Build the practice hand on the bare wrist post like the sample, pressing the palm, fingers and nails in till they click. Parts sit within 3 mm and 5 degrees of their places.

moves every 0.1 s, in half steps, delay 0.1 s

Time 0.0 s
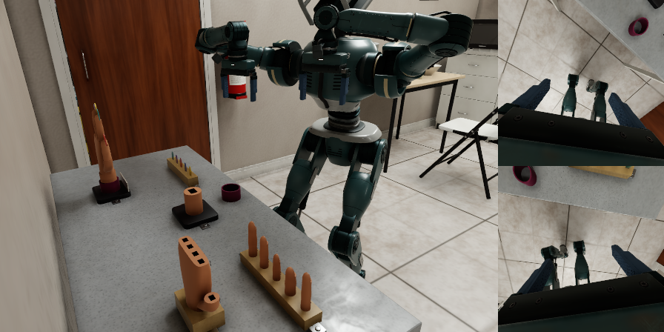C524 R487568551501600501420500560110e455523617 L547558493500600500420500560110e619515476

hold
B502502498
B509506493
B518511486
B527517479
B535522472
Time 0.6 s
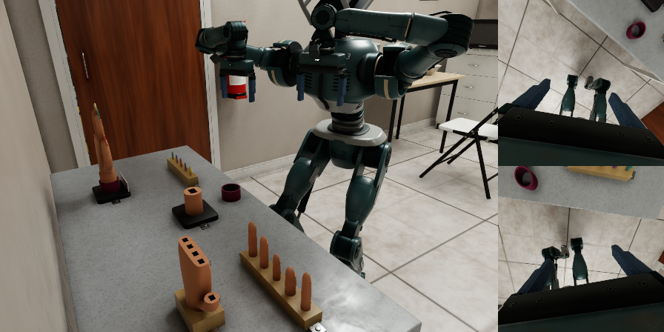C524 R486568548501600500422500562110e455523615 L544558488500600500421500562110e616515470

B542526467
B547528463
B552531459
B555533457
B556533456
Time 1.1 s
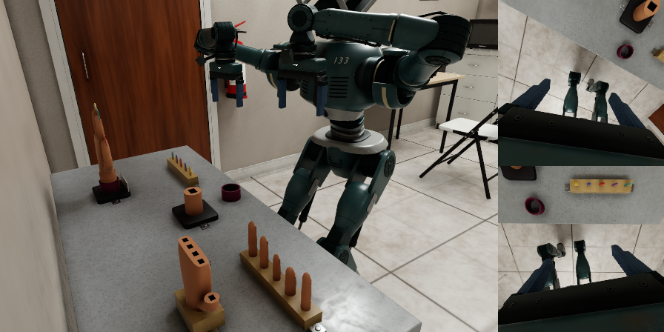C524 R477568532501600500431500572110e456523604 L526557465500600500431500572110e597515440

B555533457
B553532458
B550530460
B545527464
B539524469
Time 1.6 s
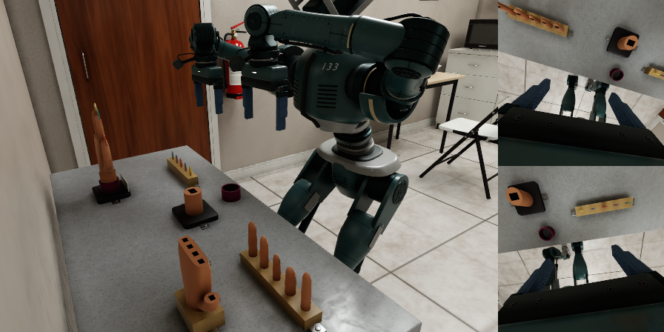C524 R464568516501600501443500582110e455523590 L502558442500600500443500582110e567515405

B531520475
B523515481
B515509488
B507504494
hold
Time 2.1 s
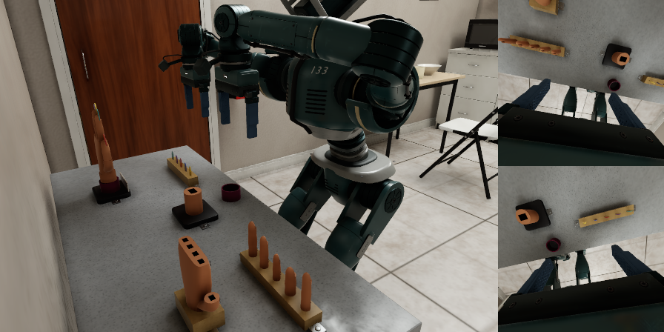C524 R457568509501600500450500587110e453523583 L489558432500600500449500586110e549515389

hold
hold
hold
R506510494500500500472 L497502492500494500460
R515522486 L496506486500488500460
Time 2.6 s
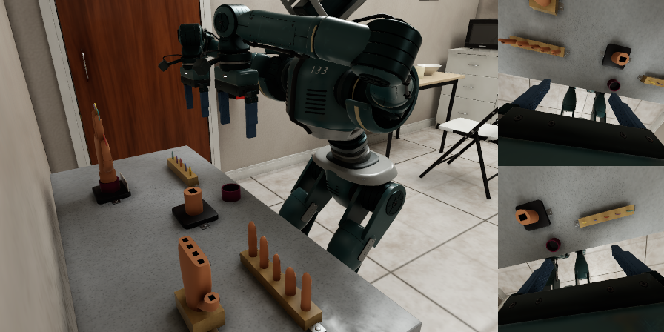C524 R457568509501600500450500587110e453523583 L489558433500600500449500586110e549515389

R523538473 L493510474500480500460
R531552463 L490512463500474500461
R538564456500498500500 L489516457500468500500
R542570451 L487518454500464500500
R544572450e480512437 L487516454500464500500
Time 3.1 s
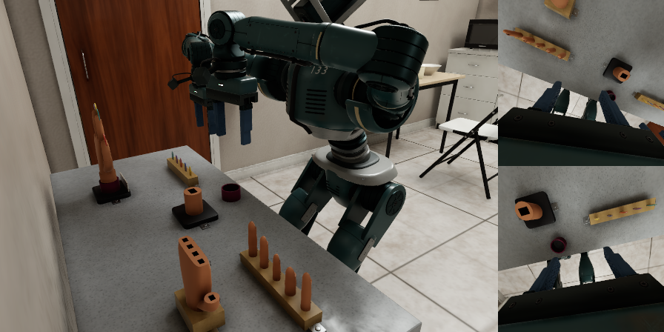C524 R465581500501600501449499586082e449525574 L487561424500600500430500572067e551517387

R547572451498498501500e482514433 L487516454500464500500
R545572452e485520429 L487516454500464500500
R542572454e490522426 L487518454500464500500
R534566461 L485516455500466500500
R527558468 L486516452498464501500
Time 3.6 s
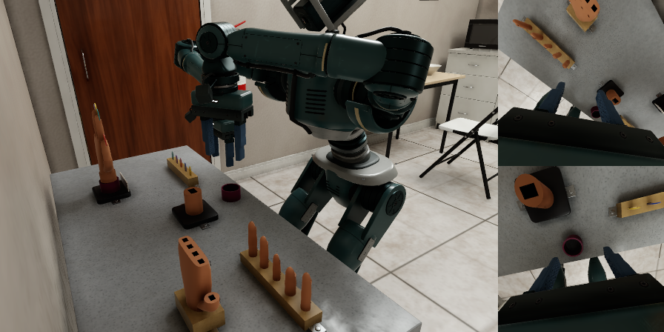C524 R476601487500600501449499586082e445530555 L483565411500600500410500544060e552520385

R519544478 L487516454498464501500
R511530488 L487516454500464500500
R506514494 L487516454500466500500e497502499
R502504499 L485516455500466500500
L485516455500464500500
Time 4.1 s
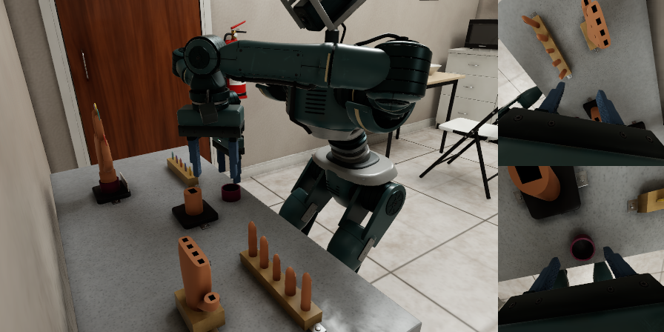C524 R480610483500600501449499586082e444535545 L479570398500600500401500512060e552522384

L487518454500464500500
L487516454498464501500
L487516454498464501500
L487516454500464500500
L487518454500466500500
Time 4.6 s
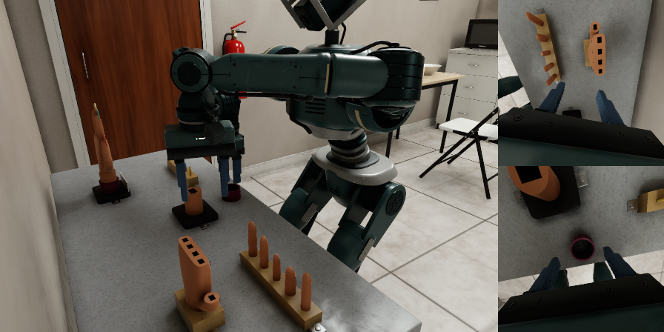C524 R480610483500600500449500586082e444535545 L475575385500600500403500477060e550524384

L486518457498466501500
L486520457498466501500
L487530458500474500500
L489536462500482500500
L490536470
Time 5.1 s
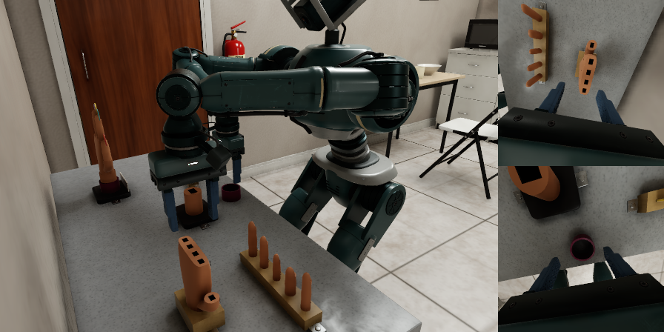C524 R480610483500600500449500586082e444535545 L472581374500600501413500450060e546528385

L495530482
L497516492
hold
L500500500
hold
R500502500
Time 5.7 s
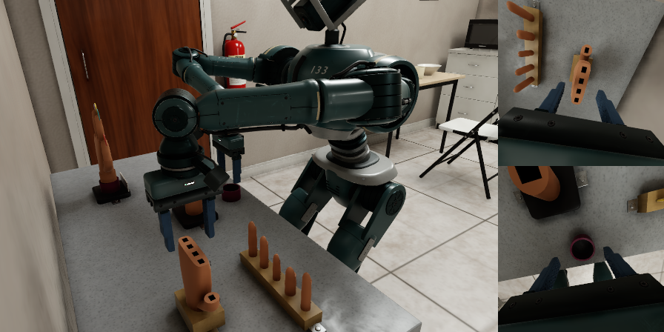C524 R480610483500600500449500586082e444535545 L470586370500600500414500448060e544531385

R499510503
R501522504
R501536504
R502548503
R501552502
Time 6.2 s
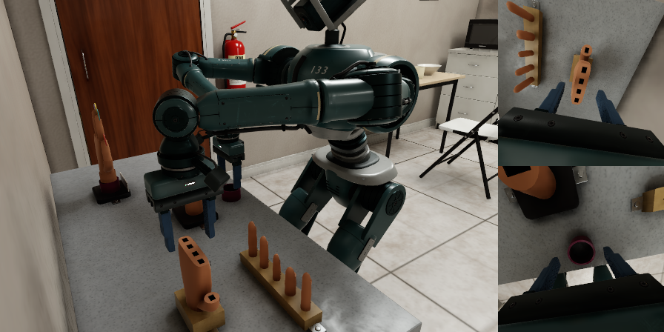C524 R480616484500600501449500586082e444538545 L471586370500600500414500448060e544531385

R500548500
R500538500
R500526500
R500514500
R500504500
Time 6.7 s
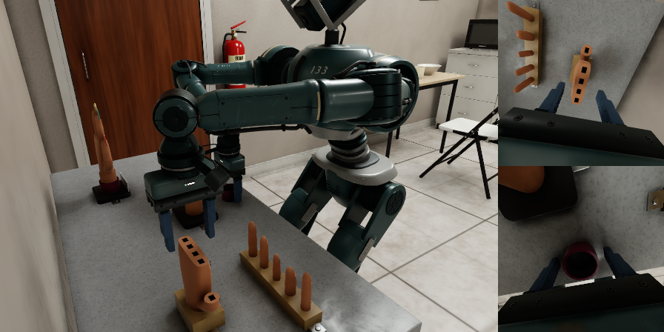C524 R480626484500600501449499586082e444545544 L471586370500600500414500448060e544531385

hold
R500500500500498500472
hold
hold
hold
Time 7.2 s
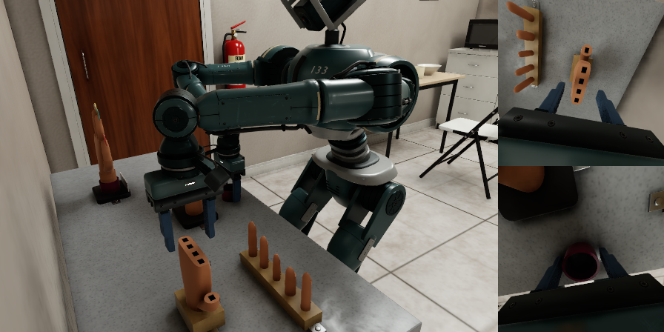C524 R480626484500600501448500585062e444545544 L471586370500600500414500448060e544531385

hold
hold
R500496500
R500484500
R500466500
R495438496
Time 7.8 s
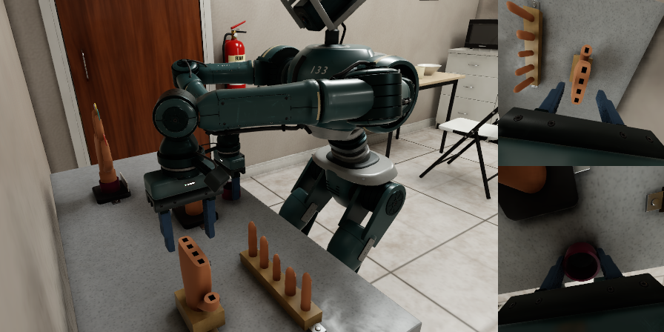C524 R480624484500600500448500585057e444544544 L471586370500600500414500448060e544531385

R487418487500502500500e502452511
R469420467e504454499
R451434446e506466484
R438454433e506482470 Le501494502
R434472428e507494462
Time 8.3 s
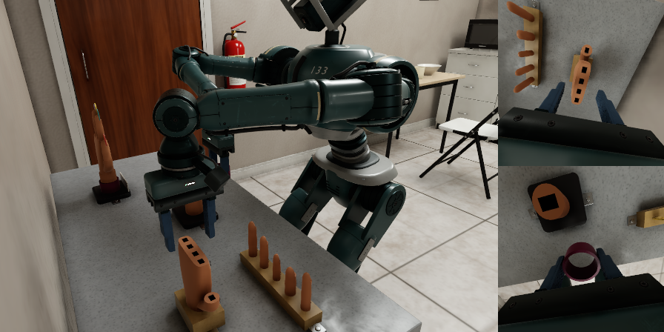C524 R472605475500600500449500586057e445534544 L471586370500600500414500448060e544531385

R436490432e508502457
R444502439
R456504455
R471504471
R486504485
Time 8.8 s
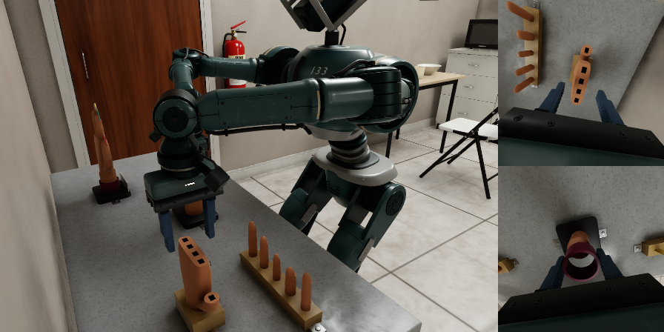C524 R457603460500600501449500586057e447535533 L471586370500600500414500448060e544530385

hold
R500500500
hold
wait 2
R501506502
R503512501
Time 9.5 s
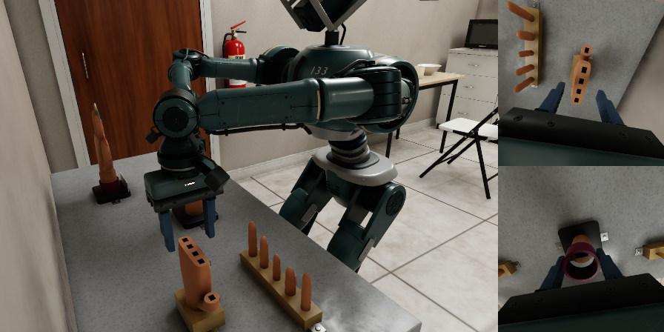C524 R456604459500600500449500586057e447535531 L471586370500600500414500448060e544530385

R502514499
R500514500
R498516501
R500516500
R500510500
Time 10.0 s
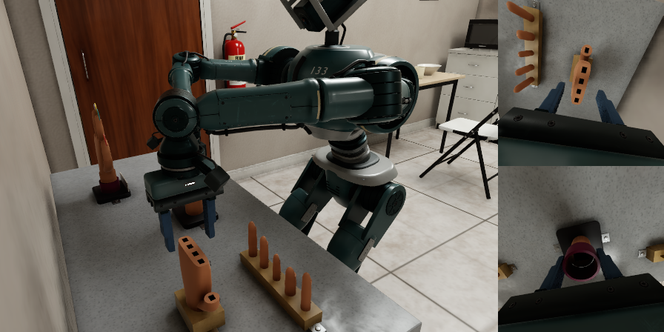C524 R456608459500600500449500586057e447537531 L471586370500600500414500448060e544530385

hold
hold
hold
R500514500 L500514500
R500530500 L503532501
R500546500 L503552501499498498500
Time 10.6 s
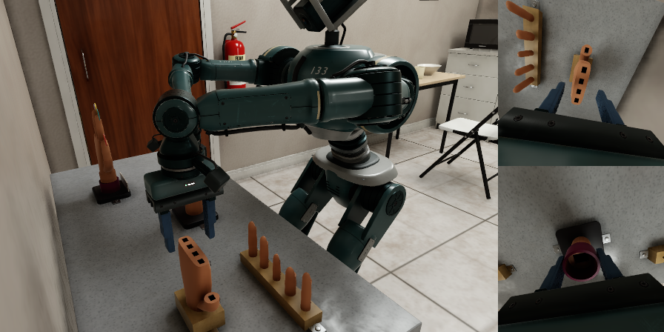C524 R456610459500600500449500586057e447539531 L471587370500600500414500448060e544531385

R500554500 L503560501
R500550500 L500554500
R500536500 L502538499
R500518500 L502520499
hold
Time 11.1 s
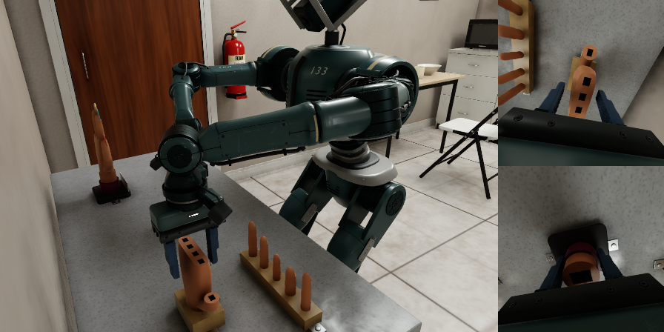C524 R456622459500600500449500586057e447545530 L471601370501600500415500448060e544537384

hold
R502500499500500500517 L500498500500500500460
L500498500500500500460
L500500500501500502460
L500500500500500500460
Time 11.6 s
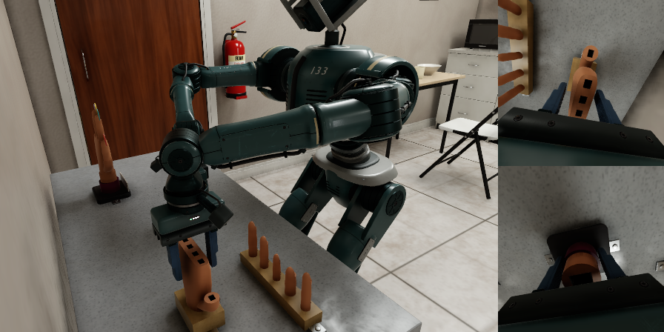C524 R456623459500600500449500586067e447546529 L471601370501600500415500448049e544537384

L500500500500500500460
hold
R500496500 L498498501
R500484500 L498486501
R498468501 L498466501
